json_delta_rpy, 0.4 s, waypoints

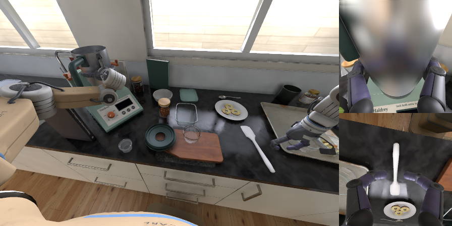R 454 -379 118, 1 0 -100, -22 97 -1, 34, tips 0 -26 130, 0 25 130. L 583 534 311, 55 82 -15, 83 -55 0, 126, tips 0 76 145, 0 -75 146. Base. Head 14 43. Camera 101 22 559, 70 18 -69, 25 -97 0

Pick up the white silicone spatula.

{"right": {"position": {"x": -1.9, "y": 1.8, "z": -121.2}, "rotation": {"roll": 0.2, "pitch": 0.7, "yaw": 0.7}, "grip": 0.28, "thumb": {"thumb_x": 0.0, "thumb_y": -0.3, "thumb_z": -0.3}, "index": {"index_x": 0.0, "index_y": 0.2, "index_z": 0.5}}, "left": {"position": {"x": -0.3, "y": 0.0, "z": 2.0}, "rotation": {"roll": 0.2, "pitch": 0.2, "yaw": 0.0}, "grip": 0.95, "thumb": {"thumb_x": 0.0, "thumb_y": -34.0, "thumb_z": 7.0}, "index": {"index_x": 0.0, "index_y": 46.0, "index_z": 6.0}}, "base": {"forward": 0.0, "left": -0.2, "turn_left": 0.0}, "head": {"pan": -0.2, "tilt": 0.0}}
